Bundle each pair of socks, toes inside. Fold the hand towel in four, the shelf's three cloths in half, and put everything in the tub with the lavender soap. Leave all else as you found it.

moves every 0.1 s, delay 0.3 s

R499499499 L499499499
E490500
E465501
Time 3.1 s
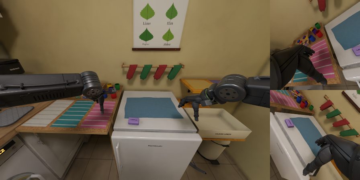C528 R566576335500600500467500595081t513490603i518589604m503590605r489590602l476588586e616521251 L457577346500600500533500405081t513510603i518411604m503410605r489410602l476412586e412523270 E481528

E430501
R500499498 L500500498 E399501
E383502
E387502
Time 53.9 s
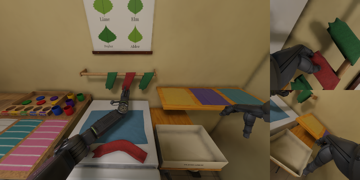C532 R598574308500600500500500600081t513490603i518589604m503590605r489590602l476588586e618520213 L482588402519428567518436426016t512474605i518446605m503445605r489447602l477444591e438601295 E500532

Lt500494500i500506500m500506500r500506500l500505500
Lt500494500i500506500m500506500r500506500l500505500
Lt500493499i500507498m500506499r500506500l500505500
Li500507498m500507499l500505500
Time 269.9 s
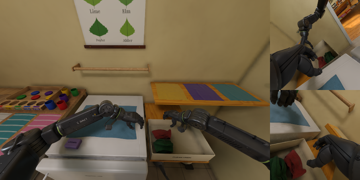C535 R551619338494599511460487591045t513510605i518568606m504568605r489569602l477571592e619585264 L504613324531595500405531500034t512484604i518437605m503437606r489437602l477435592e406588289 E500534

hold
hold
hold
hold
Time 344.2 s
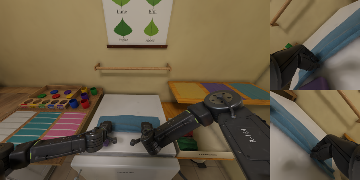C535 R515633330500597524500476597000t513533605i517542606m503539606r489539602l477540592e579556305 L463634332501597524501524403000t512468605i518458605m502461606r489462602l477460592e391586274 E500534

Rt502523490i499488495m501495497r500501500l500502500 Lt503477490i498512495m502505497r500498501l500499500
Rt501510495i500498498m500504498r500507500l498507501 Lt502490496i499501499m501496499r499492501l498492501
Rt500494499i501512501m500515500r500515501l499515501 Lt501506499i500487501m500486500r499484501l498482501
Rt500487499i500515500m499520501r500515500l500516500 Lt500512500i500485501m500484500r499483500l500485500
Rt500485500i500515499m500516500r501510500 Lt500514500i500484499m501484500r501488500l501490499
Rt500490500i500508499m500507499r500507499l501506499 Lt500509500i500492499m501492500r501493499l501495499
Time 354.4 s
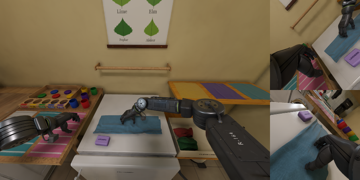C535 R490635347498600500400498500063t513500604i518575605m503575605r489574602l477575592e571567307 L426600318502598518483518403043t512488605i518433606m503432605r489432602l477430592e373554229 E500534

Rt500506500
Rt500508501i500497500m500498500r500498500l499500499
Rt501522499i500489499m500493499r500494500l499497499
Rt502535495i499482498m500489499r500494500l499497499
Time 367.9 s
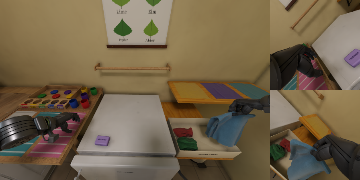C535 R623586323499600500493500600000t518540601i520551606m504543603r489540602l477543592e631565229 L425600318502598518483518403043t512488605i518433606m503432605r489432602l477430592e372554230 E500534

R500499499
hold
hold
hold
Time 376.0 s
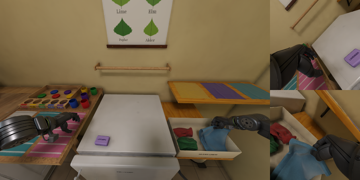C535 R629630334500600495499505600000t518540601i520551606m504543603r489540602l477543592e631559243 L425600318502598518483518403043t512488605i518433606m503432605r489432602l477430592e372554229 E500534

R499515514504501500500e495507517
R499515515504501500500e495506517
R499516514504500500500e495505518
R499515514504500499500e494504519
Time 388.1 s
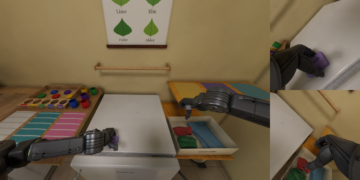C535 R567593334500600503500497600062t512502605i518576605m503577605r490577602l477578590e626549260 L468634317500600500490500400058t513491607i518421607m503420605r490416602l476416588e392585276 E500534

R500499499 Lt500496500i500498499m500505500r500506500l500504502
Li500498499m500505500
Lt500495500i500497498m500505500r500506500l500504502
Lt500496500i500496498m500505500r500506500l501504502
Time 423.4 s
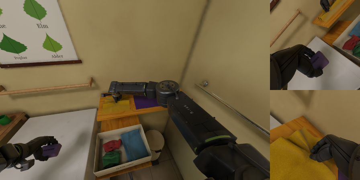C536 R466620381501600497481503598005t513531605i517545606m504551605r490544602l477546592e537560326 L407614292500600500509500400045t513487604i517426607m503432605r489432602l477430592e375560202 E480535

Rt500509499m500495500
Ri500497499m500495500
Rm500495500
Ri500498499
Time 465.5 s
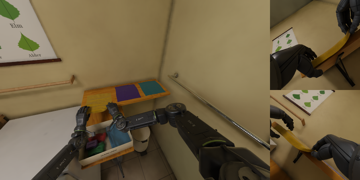C536 R454622364454559567467419548000t513539603i518548606m503547605r489543602l477544592e553587320 L419624359492528596503596472042t512488604i518434605m503433605r489433602l477431592e408615240 E480535

L504497491t501493500i500504500m500502500r500502500l500502500
L504496490t500498500i500501500m500501500l500502500
L503495492t501492499i500504500m500503500r500503500l500503500
L502495495t500501500i500501500r500502500l500501500
L501495496t500496500i500502500m500501500r500506500l500505500
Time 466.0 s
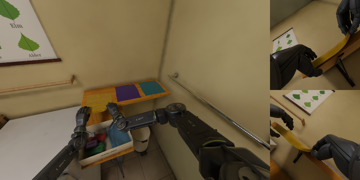C536 R454622364454559567467419548000t513539603i518548606m503547605r489543602l477544592e553587321 L420624358492528596503596472037t513485604i518436605m503434605r489434602l477432592e407615239 E480535

L501495497499500500500t500489498i500504499m500502499
L501495498t501487497i500505499l500504500
L501495499498500500500t500492499m500502500r500503500l500503500
L501495500498500500500t500493499i500503500m500502500l500503500
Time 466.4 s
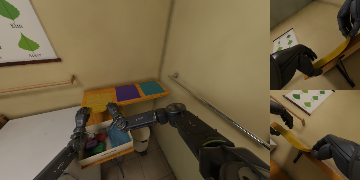C536 R454622364454559567467419548000t513539603i518548606m503547605r489543602l477544592e553587321 L420622356492528596503596472033t513483604i517438605m503436605r489439602l477437592e407615237 E480535

L501495499498500500500t500491498m500502500r500502500
L501496499498500500500t501488498i500503500m500503500r500502500l500502500
L501495499497500500500t501486497i500503500m500503500r500502500l500502500
L501495498497500500500t501485497i500504500m500503500r500502500l500502500
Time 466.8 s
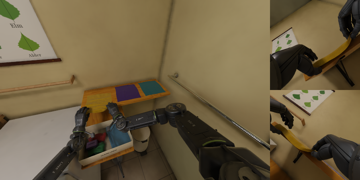C536 R454622364454559567467419548000t513539603i518548606m503547605r489543602l477544592e553587321 L420621356492530595503595470028t513481604i517443604m503438605r489442602l477440592e406615236 E480535

L501495498497500500500t501482495i500504499m500503499r500502500l500503500
L501495498497500500500t501483496m500502500r500502500
L501495498497500500500t501478494i500504498m500503499r500502500l500502500
L502495498497500500500t501477493i500504499
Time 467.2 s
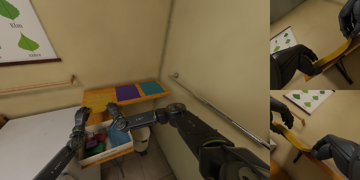C536 R454622364454559567467419548000t513539603i518548606m503547605r489543602l477544592e553587320 L420621356492534594503594466025t513482605i517446604m503442605r489444602l477442592e406616235 E480535

Lt499495499i500494502m500500501r500497500l500497500
hold
Lt499493499
L501499498t499492499
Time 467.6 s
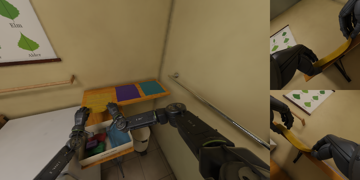C536 R454622364454559567467419548000t513539603i518548606m503547605r489543602l477544592e554587320 L420621356492537592504593463022t513482605i517451603m503445604r490446602l476444592e407616234 E480535

Rt501504498i499495498m500498499 Lt500498500
Rt501505498i499494498 Lt500501500
Rt501506498
Rt501507497i500493497m500498499
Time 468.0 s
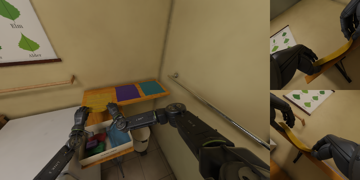C536 R454622364454558567467419548000t513539603i518548606m503547605r490542602l477544592e553588321 L420620356492537592503593463021t512477604i517443605m503443605r489443602l476441592e406616235 E480535

Rt501508497i500492497m500497499 Lt500501501i500501500m500501500r500501500l500501500
Rt501509496r500499500 L500500500499500500500t500498500r500505500l500505500
Rt501510496i499491497 L500501500498500500500t501491498i500505499m500503499r500506500l500506500
Rt502511495m501497498 Lt502484496i500509498m500504499r500505500
Rt502512494i499490496r500499500 L501501500497500500500t502480493i500510497m500505498r500503500
Rt502513494i499489496m501496498 L501500500t501483494m500504499r500502500l500502500
Rt502514493r500499499 L501499500497500500500t501483493i500506498m500504499r500502500l500502500
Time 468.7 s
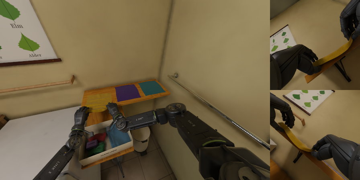C536 R454622364454558567467419548000t513540602i518548605m503546605r490542602l477544592e553587321 L420620356492539592504592462019t513476604i517445605m503445605r489447602l476445592e406616235 E480535

Rt502515492i499488495m500495498r500498499 L501499501497500500500r500502500l500502500
Rt502516492 L500499500497500500500t501489496m500503500r500502500l501502500
L500499500497500500500t501489496i499505499r500502500l501502500
L500500500i499506498m500502500r500502500l500502500
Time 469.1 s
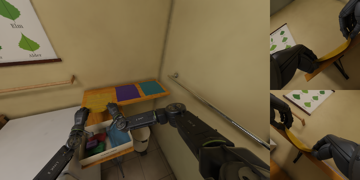C536 R454622365454559567467419548000t513540602i518547605m504546605r490540601l477544592e553587321 L420621356492542590504591458000t514464601i518453603m503451603r489450602l476449592e407617234 E480535

L501500499498500500500t501489496i499507498m500502500r500502500l500502500
L501500499498500500500t501489495i500508497m500503499r500503500l500503500
L501500499497500500500i500509497
L500500498497500500500t501490496
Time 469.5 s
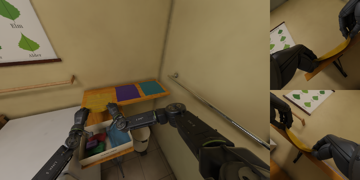C536 R454622364454559567467419548000t513540602i518547605m503546605r490539601l477544592e553587321 L420621355492545589504589455000t514462601i517453604m503453603r489452602l477451592e407617233 E480535

L501500498497500499500
Lr500501500
L501500498498500500500t500496499i500507498m500501500r500502500l500501500
Lt500501501i500505499m500500501
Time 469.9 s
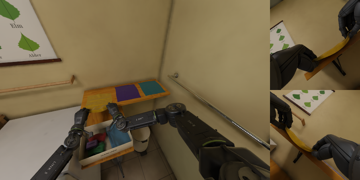C536 R454622364454559566467419548000t513540602i518547605m503546605r490539601l477544592e553587321 L420622355492547588504588453000t514460600i518452604m503454603r489455602l477454592e406616233 E480535

L501499499499500500500
Lt500497499i499507498m500502500r500503499l500501500
Lt501493497i499508497m501503499l500501500
Lt501491496i499509497m501503499
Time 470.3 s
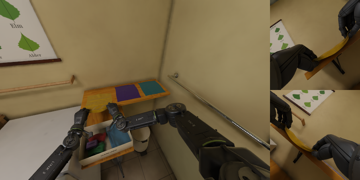C536 R454622364454559567467419548000t512541602i518547605m503546605r490539601l477544592e553587321 L420622355492550587504587451000t514460601i518452605m503453604r489454603l477454592e405616233 E480535

Lt501489495i499510496m500504499r501503499l500501500
Lt502487494i499511496
Lt502486493m500504498
Lr500503499l500501500
Li499512495m501504498
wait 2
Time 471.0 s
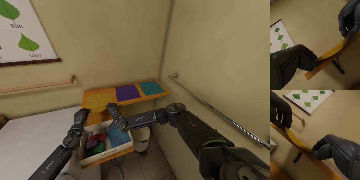C536 R454622364454559567467419548000t512541602i518547605m503546605r490539601l477544592e553587321 L420622355492550586505587450000t513461602i517452605m503455604r489456603l477456592e405615233 E480535

hold
hold
hold
hold
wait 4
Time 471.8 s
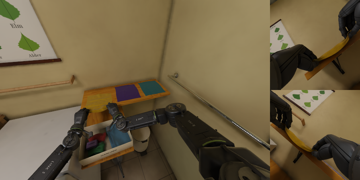C536 R454622364454559567467419548000t512541602i518547605m503546605r490539601l477544592e553587321 L421621355492550586505587450000t513461602i517452605m504455604r489456603l477457592e405615233 E480535

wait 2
R502494496498500498500 L502494495496500499500
R504489493497500497500 L504489490492500499500
R506485489496500497500 L506484485489500499500t502489495i500511496
R507484487495499497500 L508482482487500499500t502487494
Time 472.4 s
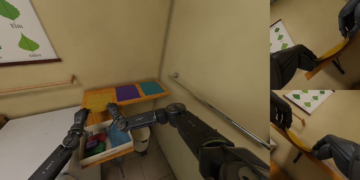C536 R454622364454559567467419548000t512541602i518547605m503546605r490539601l477544592e553587321 L421621355492550586505587450000t513461602i517452605m504455604r489456603l477457592e405615233 E480535

R508483486495499496500 L509482481487501499500i500512495
R510482485494500496500e511483505 L510482480487501499500t502486493m500504498
R512481483493500495500e511481505 L511481480488501499500r500501500
R514479482492500495500e513478505 L513480479488500499500
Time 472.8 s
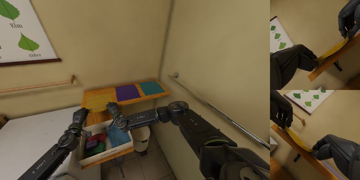C536 R456618361456563564464422552000t512541602i518547605m503546605r490539601l477544592e556585321 L422618351493558581506581442000t513461602i517452605m504455604r489458602l477457592e397609232 E480535

R516478479491500494500 L516478478488500499500
R518478478491500494500 L518478477489500499500
R520480477491500493500 L520479478489500499500
R520483478491500493500 L521483479489501499500
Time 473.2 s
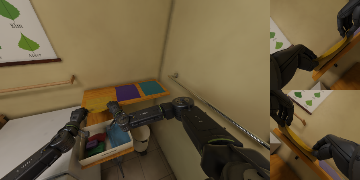C536 R459612356459570559460428557000t512541602i518547605m503546605r490539601l477544592e560579323 L425612344494569572506572431000t513460602i518453605m504455604r489459602l477457592e390599232 E480535

R521488480491500493500 L520488480488501499500
R520493482491500494500 L520493482488501499500
R520496483490500493500e513485499 L520496483488500499500
R520498485490500493500e512483499 L520498485488500499500t501493497i499509497m500502499
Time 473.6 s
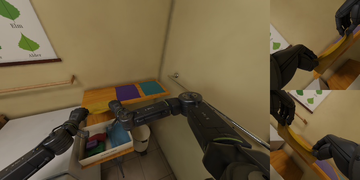C536 R465606349464578551455438564000t512541602i518547605m503546605r490539601l477544592e566572324 L432606337495578562508562422000t513460602i518453605m504455604r489459602l477457592e386594234 E480535

R520500486490500493500e512486498 L521499486487500499500t500498500i499506498m500501500
R520501487490500493500e513489497 L521501487487500499500
R520503488489500492500e513490497 L522502488487500499500
R520503490490500493500e513491496 L520503490488500499500t500497499i499507498l500501500
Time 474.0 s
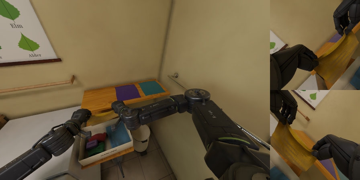C536 R472604343471586542451449570000t512541602i518547605m503546605r490539601l477544592e571567323 L438604331496586551508551414000t513460602i518452605m504455604r489459602l477457592e386592237 E480535

R514503492493500495500e510492498 L515502493
Re504495499 L508501496495500500500m500502499
Lr500501500
hold
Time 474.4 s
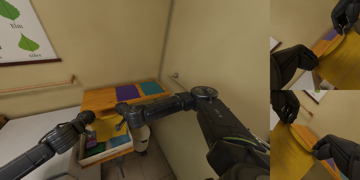C536 R479606339478592531447462576000t512541602i518547605m503546605r490539601l477544592e575564322 L445605326497593538509538408000t513461602i518452606m504455605r489459602l477457592e389592244 E480535

hold
hold
hold
hold
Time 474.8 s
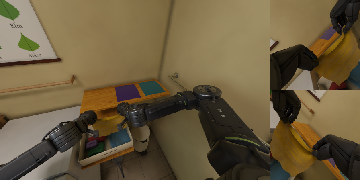C536 R481606338480594528446465577000t512541602i518547605m503546605r490539601l477544592e576562322 L447606325497594534509534406000t513461602i518452606m504455605r489460602l477458592e390591246 E480535

hold
hold
hold
hold
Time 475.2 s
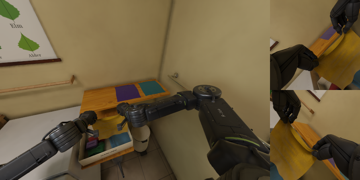C536 R481606338480594528446465577000t512541602i518547605m503546605r490539601l477544592e576562322 L447606325497594534509534406000t513461602i518452606m504455605r489460602l477458592e390591246 E480535

hold
hold
hold
hold
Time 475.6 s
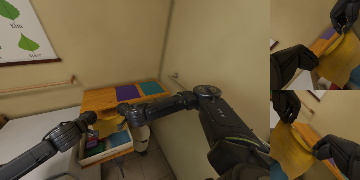C536 R481606338480594528446465577000t512541602i518547605m503546605r490539601l477544592e576562322 L447606325497594534509534406000t513461602i518452606m504455605r489460602l477458592e390591246 E480535

hold
hold
hold
hold
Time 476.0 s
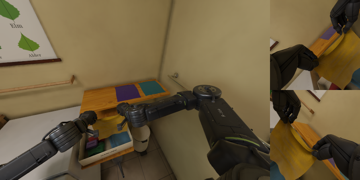C536 R481606338480594528446465577000t512541602i518547605m503546605r490539601l477544592e576562322 L447606325497594534509534406000t513461602i518452606m504455605r489460602l477458592e390591246 E480535

hold
hold
hold
hold
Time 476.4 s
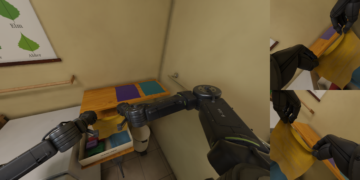C536 R481606338480594528446465577000t512541602i518547605m503546605r490539601l477544592e576562322 L447606325497594534509534406000t513461602i518452606m504455605r489460602l477458592e390591246 E480535

hold
hold
hold
hold
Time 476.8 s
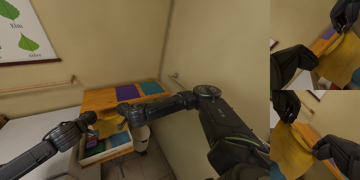C536 R481606338480594528446465577000t512541602i518547605m503546605r490539601l477544592e576562322 L447606325497594534509534406000t513461602i518452606m504455605r489460602l477458592e390591246 E480535

hold
hold
hold
R501515499498500498500 L500515499499500500500
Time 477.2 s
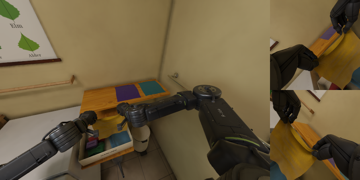C536 R481606338480594528446465577000t512541602i518547605m503546605r490539601l477544592e576562322 L447606325497594534509534406000t513461602i518452606m504455605r489460602l477458592e390591246 E480535

R500530500497500497500 L500530499497500500500
R500540500496500497500 L500540499495500500500e503511493
R500540500495500497500 L500540500494500499500e503509494
R500536499495500497500 L500536500494500499500t501494498i499508497m500502499
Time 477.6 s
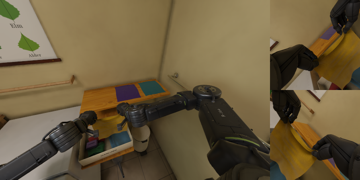C536 R481607338480594528446466577000t512541602i518547605m503546605r490539601l477544592e576563322 L447606325497594533509534406000t513461602i518452606m504455605r489460602l477458592e390592246 E480535

R500532499495500497500 L500532500494500499500t501492497i499510497m500503499
R499527502496500497500 L500527502495500500500t501490496i499511496
R498523506497500497500 L498523505496500500500t501492496i499510496l500501500
R497520510497500498500 L497520509497500500500t501495498i500508497m500502499
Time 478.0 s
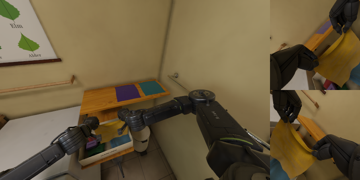C536 R481620338484596523445472579000t512541602i518547605m503546605r490539601l477544592e574569322 L447620325498596527509527404000t513461602i518452606m503455605r489460602l477458592e391596243 E480535

R496518514497500498500 L495519513497500500500
R494517516e490501503 L494517516t501494498
R494517517499500499500e488502503 L494516517498500500500t501492497i499509497m500503499
R494516518499500499500 L493516518498500499500t501490496i498511496m501504498
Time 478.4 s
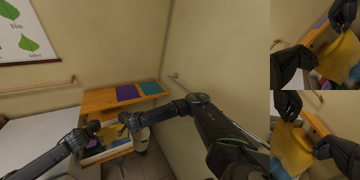C536 R480629339487597518444478580000t512541602i518547605m503546605r490539601l477544592e572573322 L446629327498598522509522403000t513461602i518453606m503456605r489460602l477458592e393598243 E480535

R493515519499500499500 L493516518t501488494i498512495
R493515519499500499500 L493516519499500500500t502486494i498513495m501504498r500501500
R493516519499500499500 L493516519499500500500t502484492i499514494m500505497
R493516519 L493516519499500500500
